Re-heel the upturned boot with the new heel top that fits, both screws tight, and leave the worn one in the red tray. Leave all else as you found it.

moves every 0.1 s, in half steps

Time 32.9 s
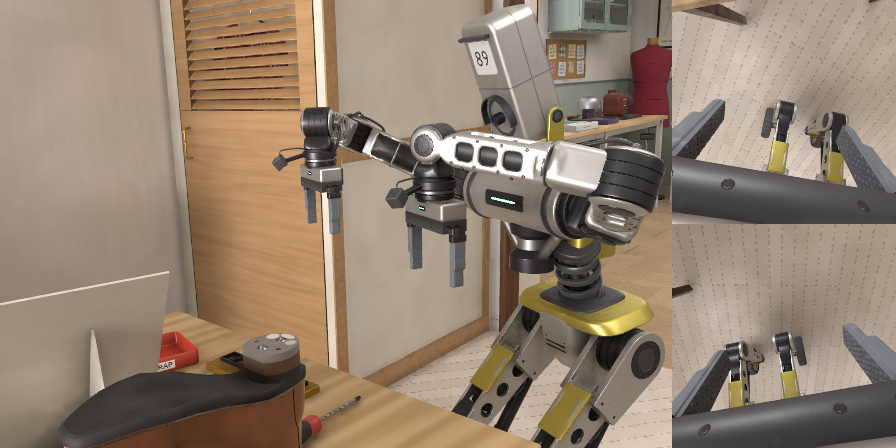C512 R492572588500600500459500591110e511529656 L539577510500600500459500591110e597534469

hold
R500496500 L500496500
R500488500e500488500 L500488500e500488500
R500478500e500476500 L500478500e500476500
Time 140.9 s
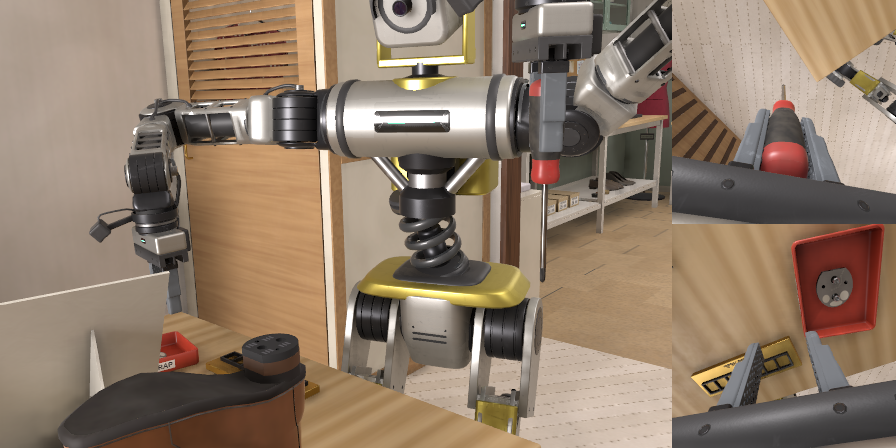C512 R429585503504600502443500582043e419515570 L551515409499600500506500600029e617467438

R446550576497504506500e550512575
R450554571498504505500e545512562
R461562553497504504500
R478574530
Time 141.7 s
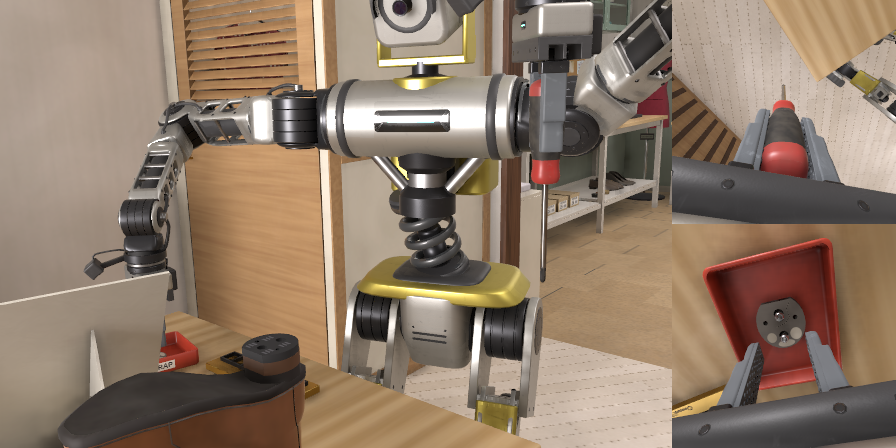C512 R419604517501600500445500584043e426516581 L551515409500600500506500600029e617467438

hold
R500518500501500502496
R500536500
R500528500500500500496
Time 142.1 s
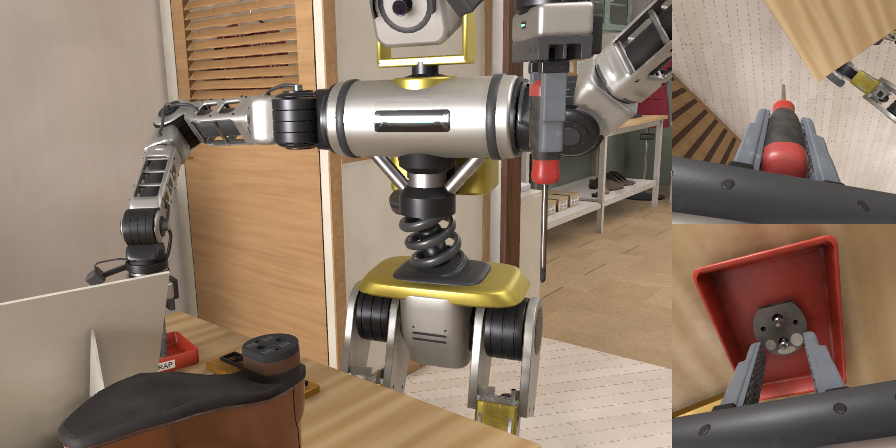C512 R419609517500600500445500584035e424516578 L551515409500600500506500600029e617467438

R500512500
R500502500500502500496
R500500500
R500500500500500500496
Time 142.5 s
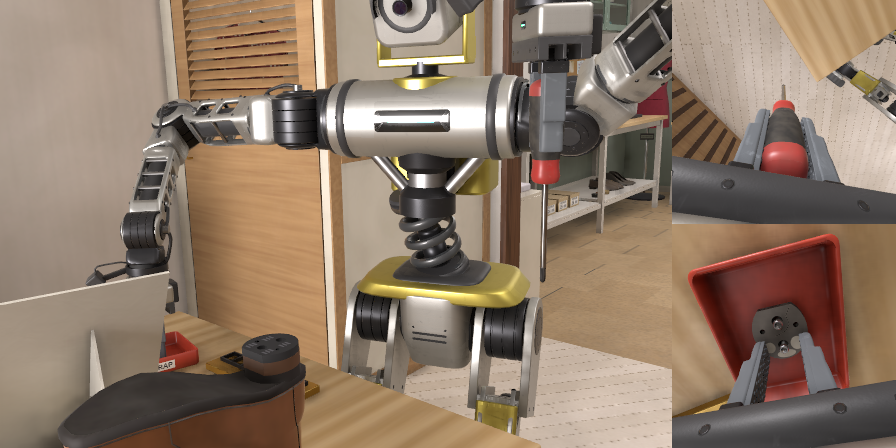C512 R419609517500600500446500584027e424515577 L551515409500600500506500600029e617467438

hold
R500500500500500500496
hold
R500500500500500500496
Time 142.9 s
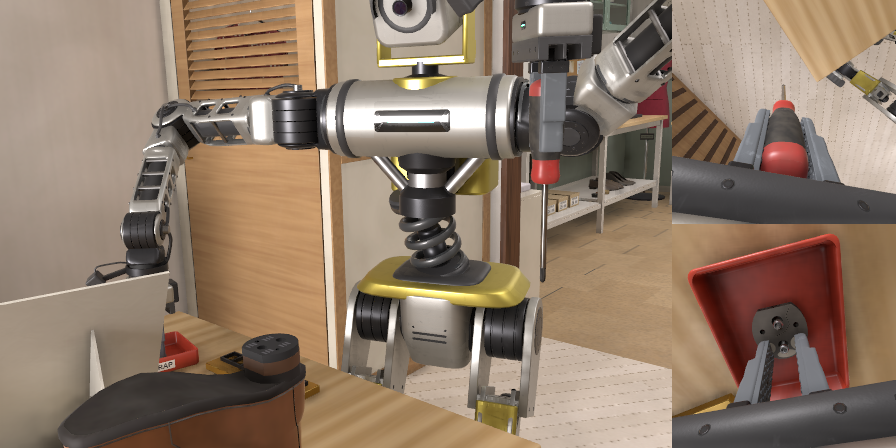C512 R419609517500600500446500584023e424515577 L551515409500600500506500600029e617467438

hold
R500500500500500500496
hold
R500500500500500500496
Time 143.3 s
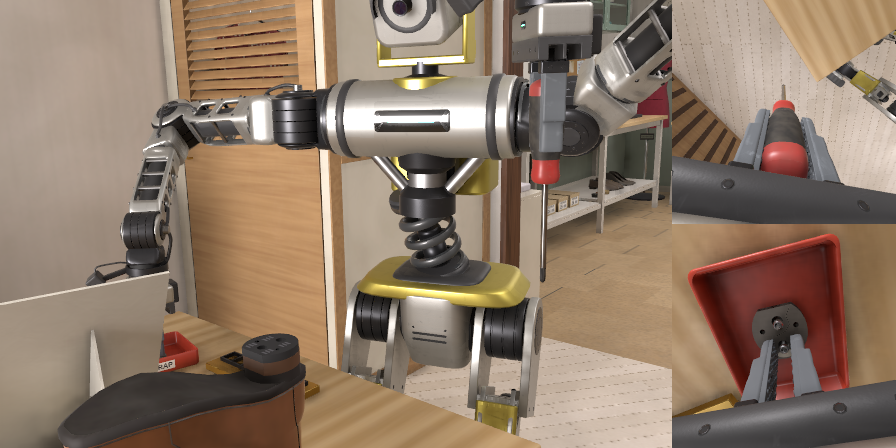C512 R419609517500600500446500584011e424515577 L551515409500600500506500600029e617467438

hold
R500500500500500500497
hold
hold
R500496500
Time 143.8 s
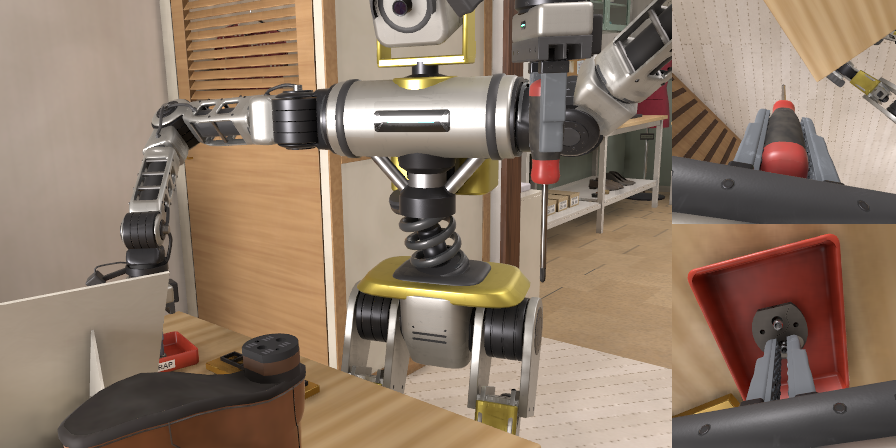C512 R419609517500600500446500584008e424515577 L551515409500600500506500600029e617467438

R500476500500500500497
R502454499500500500506
R507432492
R513418479500498500500
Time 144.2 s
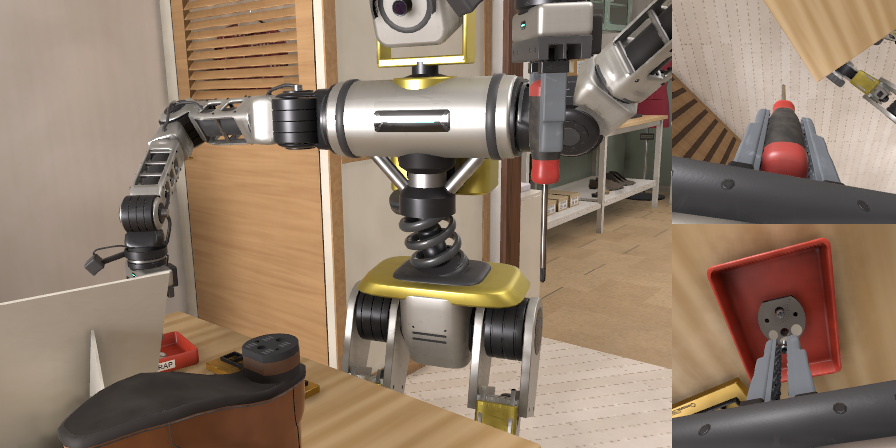C512 R419600516500600500446500584008e427515581 L551515409500600500506500600029e617467438

R530426456500496500500
R546440434500496500500
R552446424500496500500
R554448420499494498500
